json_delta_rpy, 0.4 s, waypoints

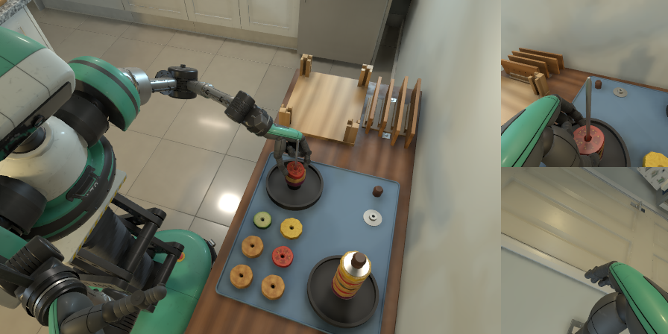R 505 -250 460, 93 32 17, 34 -93 -11, 96, tips 15 -12 123, 21 106 124, 4 106 125, -13 107 122, -28 104 102. L 536 274 94, 36 -44 -82, -77 -64 1, 28, tips 14 -16 124, 15 -73 125, 6 -45 64, -10 -42 57, -22 -41 52. Base. Camera 641 -253 855, -24 53 -82, 94 34 -6

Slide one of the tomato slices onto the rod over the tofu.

{"right": {"position": {"x": -0.1, "y": 0.2, "z": 0.0}}, "left": {"position": {"x": -16.0, "y": 18.4, "z": 23.1}, "rotation": {"roll": 0.0, "pitch": 0.0, "yaw": -0.2}, "grip": 0.31, "thumb": {"thumb_x": 0.3, "thumb_y": 2.1, "thumb_z": 0.3}, "index": {"index_x": 0.1, "index_y": -2.0, "index_z": 0.3}, "middle": {"middle_x": 0.0, "middle_y": 0.0, "middle_z": -0.1}, "ring": {"ring_x": -0.3, "ring_y": 0.6, "ring_z": 0.6}, "little": {"little_x": 0.5, "little_y": 0.4, "little_z": 0.6}}, "base": {"forward": 0.1, "left": 0.0, "turn_left": 0.0}}
